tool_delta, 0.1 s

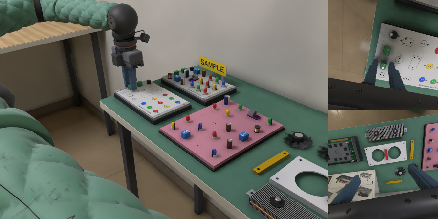R 310 212 420, 0 100 0, -68 0 74, 110. L -131 434 920, 0 100 0, 60 0 -80, 24. Base. Camera 459, -3 50 87, 100 5 0

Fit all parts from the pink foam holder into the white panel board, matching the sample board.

R500500500 L500500494500500500497 B500500500
